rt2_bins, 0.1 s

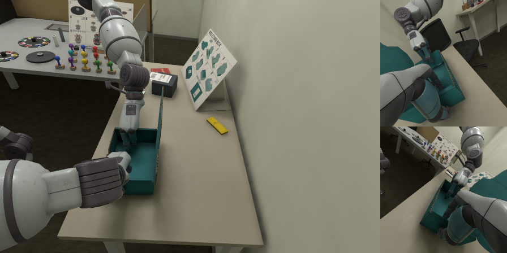R 731 -289 798, 7 6 -100, 0 100 6, 8, tips 21 38 152, 24 77 153, 9 55 80. L 717 -88 772, 1 -4 -100, -9 100 -4, 30, tips 21 -24 153, 21 -94 154, 9 -56 80. Base. Camera 871 -649 1384, 9 74 -67, 99 -2 11

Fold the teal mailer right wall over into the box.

0 128 127 128 128 126 129 255 128 130 128 129 127 128 128 128 128 128 128 128 128 128 128 222 128 128 128 128 127 128 128 128 129 128 128 128
